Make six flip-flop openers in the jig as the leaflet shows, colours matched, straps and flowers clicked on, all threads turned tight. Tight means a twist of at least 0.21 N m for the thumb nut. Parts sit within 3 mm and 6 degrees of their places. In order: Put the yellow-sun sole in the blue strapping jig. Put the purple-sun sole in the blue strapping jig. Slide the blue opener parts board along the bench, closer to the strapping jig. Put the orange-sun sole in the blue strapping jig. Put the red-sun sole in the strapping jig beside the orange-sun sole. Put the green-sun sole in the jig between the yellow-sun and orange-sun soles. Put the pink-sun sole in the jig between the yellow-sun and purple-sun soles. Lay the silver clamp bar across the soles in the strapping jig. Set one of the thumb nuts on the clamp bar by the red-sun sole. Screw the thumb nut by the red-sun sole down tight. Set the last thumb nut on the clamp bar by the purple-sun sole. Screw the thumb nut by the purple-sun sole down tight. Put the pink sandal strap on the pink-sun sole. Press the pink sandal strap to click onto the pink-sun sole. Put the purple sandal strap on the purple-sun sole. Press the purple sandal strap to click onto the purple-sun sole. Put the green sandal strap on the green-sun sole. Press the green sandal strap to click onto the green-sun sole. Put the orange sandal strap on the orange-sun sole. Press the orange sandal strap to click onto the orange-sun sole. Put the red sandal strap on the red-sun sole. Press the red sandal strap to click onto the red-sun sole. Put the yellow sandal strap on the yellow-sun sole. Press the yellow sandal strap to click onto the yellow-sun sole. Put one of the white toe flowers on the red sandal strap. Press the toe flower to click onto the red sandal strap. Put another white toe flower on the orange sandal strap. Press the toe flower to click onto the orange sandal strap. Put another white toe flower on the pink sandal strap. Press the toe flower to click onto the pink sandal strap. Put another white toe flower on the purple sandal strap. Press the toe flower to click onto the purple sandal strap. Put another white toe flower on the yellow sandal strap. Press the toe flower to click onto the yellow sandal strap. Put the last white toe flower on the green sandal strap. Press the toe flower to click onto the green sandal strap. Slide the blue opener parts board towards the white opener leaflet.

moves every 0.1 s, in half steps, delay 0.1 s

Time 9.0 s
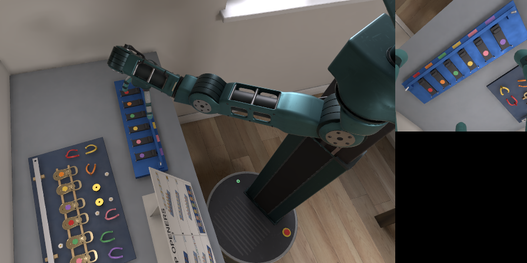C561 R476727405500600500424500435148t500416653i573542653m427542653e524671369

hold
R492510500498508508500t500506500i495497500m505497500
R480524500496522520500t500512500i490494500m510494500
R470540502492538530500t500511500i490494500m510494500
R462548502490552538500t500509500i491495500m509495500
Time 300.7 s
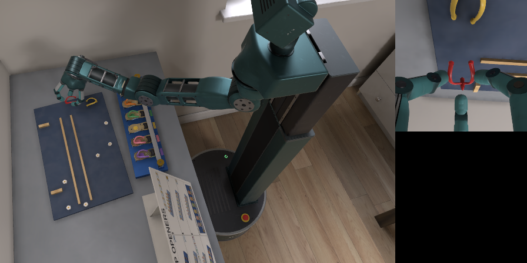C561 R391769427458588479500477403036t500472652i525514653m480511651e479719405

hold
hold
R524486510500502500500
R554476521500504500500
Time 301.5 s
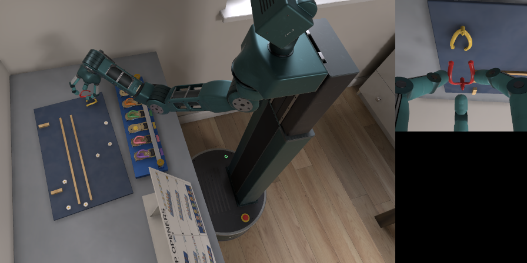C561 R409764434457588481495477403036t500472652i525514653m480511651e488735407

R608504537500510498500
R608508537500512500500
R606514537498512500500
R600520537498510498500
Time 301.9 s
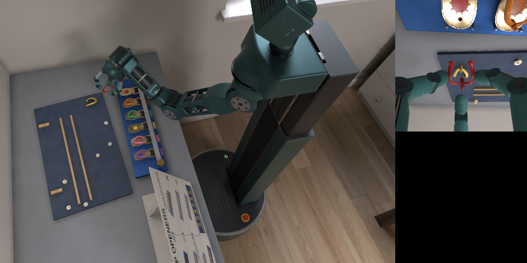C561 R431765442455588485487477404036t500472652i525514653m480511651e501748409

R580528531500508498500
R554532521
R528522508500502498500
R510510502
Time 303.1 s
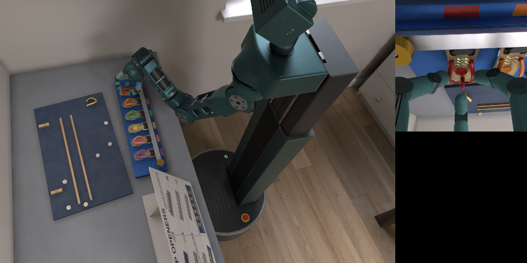C561 R446774448454587484482473406036t500473652i525514653m480511651e514756411

Rt500498500i501501500m499501500
Rt500497500i502501500m498501500
Rt500497500i502501500m497502500
Rt500496500i503502499m496502500
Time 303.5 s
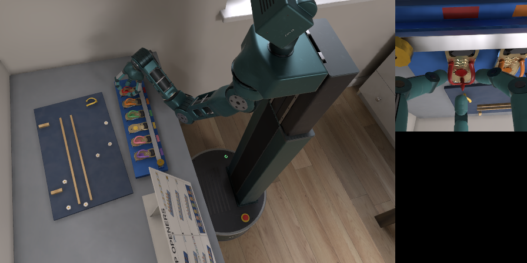C561 R446775448455588484482473406040t500470652i527515653m479512651e515757411

Rt500498500m495503500
Ri501500500m495503501
hold
hold
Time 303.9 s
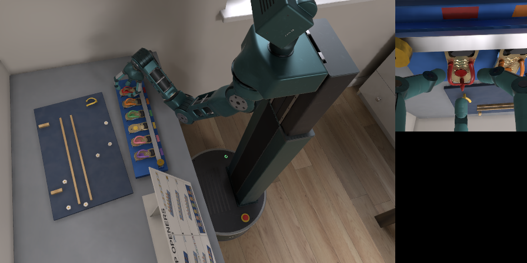C561 R446775448455588484482473406047t500468652i529517652m474515652e515757411

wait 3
R500488500
R500476500500498498500t500502500i497498500m502499500
R500480500504490494500t500508500i492495500m507496500
R498490500510476488500t500511500i489494500m510494500
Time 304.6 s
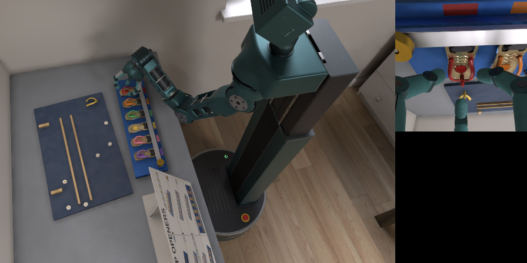C561 R446772448455588483482473405047t500468652i528516653m473516652e514756412

R498498500516462480500t500512500i489494500m510494500
R498498500522452476500t500512500i489493499m510494500
R498498498524446474500t500509500i495497499
R498498496526444472500t500506498i491495496m509495496
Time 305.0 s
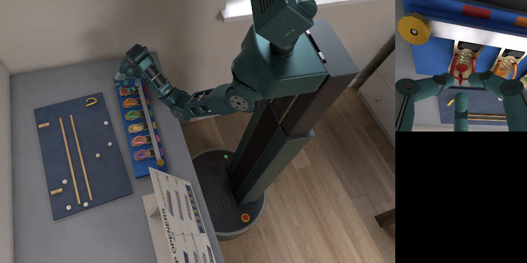C561 R446771448471594484503484401020t500482652i516509653m484509653e509753412

R500498498524448472500t500501500i498499500m502499500
R500498498522452476500t500503499i497498499m504498498
R500498498518462482500t500511494i488493492m513492492
R498498498512474488500t500503501i498499501m502499501
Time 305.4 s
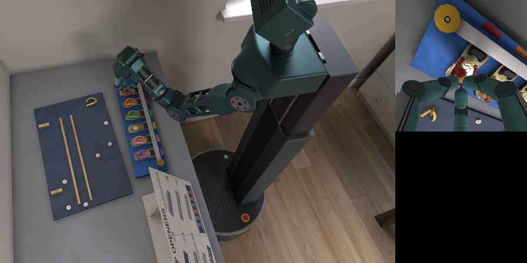C561 R447771448494600494539497408008t500487652i510506651m490506651e505751410

R500498500506486494500t500500502
R500500500502496498500t500500502i501500503m499500503
Rt500504501i497498501m503498501
R500502498t500504500i496498500m504498500
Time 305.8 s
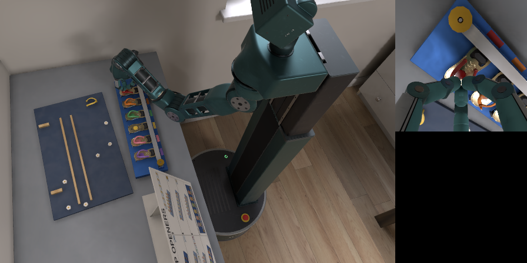C561 R447771448500600500550500414002t500491652i509505652m492505652e504750409

R500512498t500503499i495497498m505497498
R500524500t500505497i494496496m507496496
R500526500
R500522500t500505498i494497497
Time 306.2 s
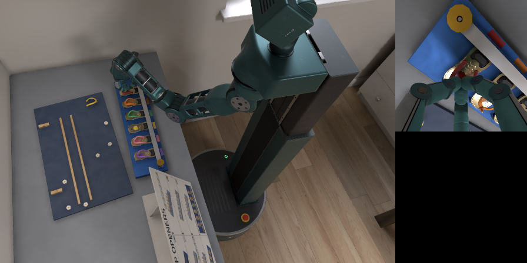C561 R447773448500600500550500413000t500492653i507504653m493504653e505751408

R502526498t500513494i483490490m516491490
R502530498t500521487i473484479m526485479
R502530498t500525483i468482472m531482473
Ri469482473
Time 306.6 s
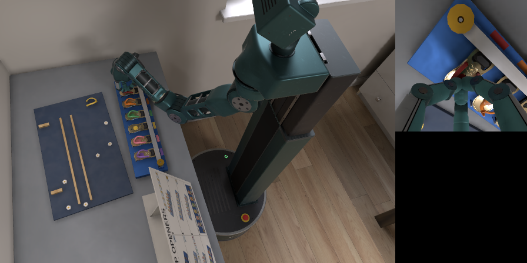C561 R447774448499600501550501413000t500494652i506504653m494503652e506752408

Rm530483474
R502528498
R502526498t500523484i470483474m529483475
R502512498t500512491i481489484m519489485
R498494498t500491498i503502496m496502497
R484478492498504498500t500477501i520511500m480512501
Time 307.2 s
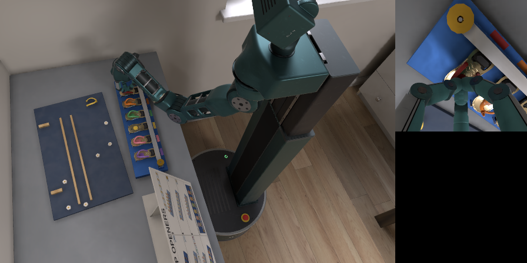C561 R447774448499600500550500413000t500494651i506504652m495503651e506752408

R464466486498512502500t500480502i521512502m478512502
R438468477496528506500t500483502i518510503
R418478471492542508500
R408488467490550510500t500496500
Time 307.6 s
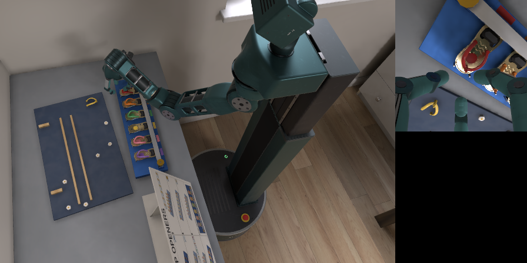C561 R437769444497600497537499407042t500471652i526515653m474515653e499746408

R404496467492554512500
R406504467492554512500
R412510469492552512500
R432520475494540510500
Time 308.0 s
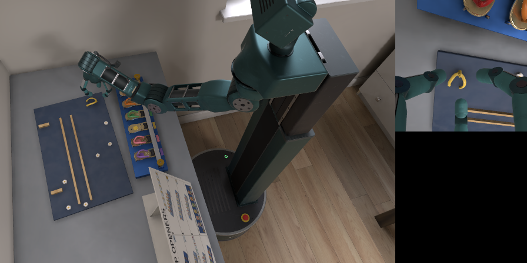C561 R417769437488599493500493400047t500468652i528516653m472516653e486732406

R452526483496526508500
R476520492498514504500
hold
hold
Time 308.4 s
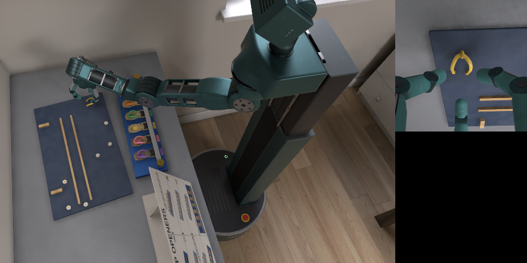C561 R409773434483598493483490402047t500468652i528516653m472516653e479720404

hold
R496518496
R492536494500500502500
R492542494
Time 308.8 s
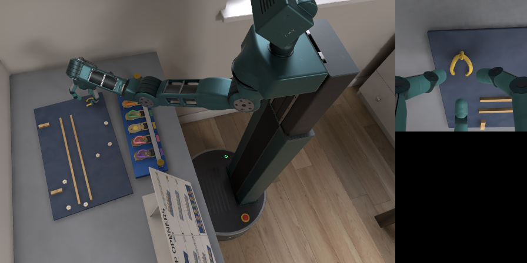C561 R408775434483598493483490402047t500468652i528516653m472516653e479720404

R494534498
R496518500
R500506500
hold
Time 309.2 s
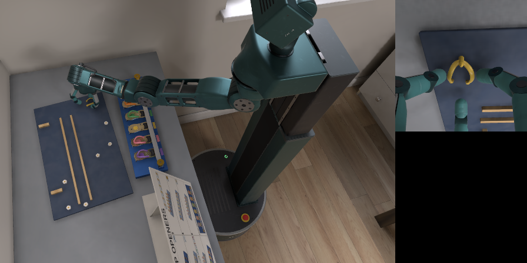C561 R407781433482598493483490402047t500468652i528516653m472516653e478719404

hold
Rt500503500i497498500m503498500
Rt500505500i495497500m505497500
Rt500505500
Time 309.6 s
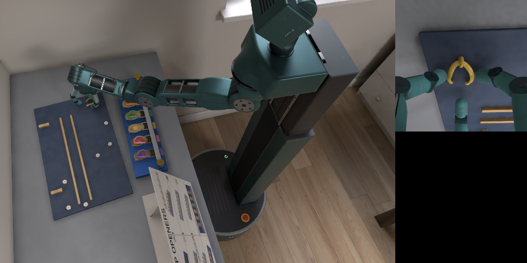C561 R407781433482598493483490402044t500470652i526515653m474515653e479719404

Rt500501500i499499500m505497500
Rt500502499i495497498m503498499
Rt500503498i494497497m503498498
Rt500505498i493496497m503498498
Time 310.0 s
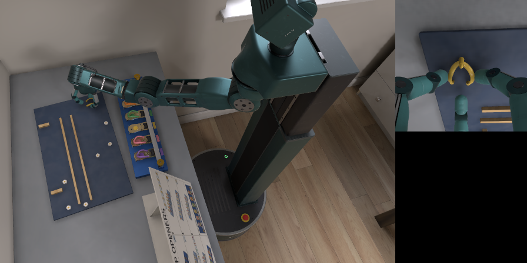C561 R407781433482598493483490402037t500471653i524514653m479512652e479720404

Rt500505499i495497499
hold
hold
hold
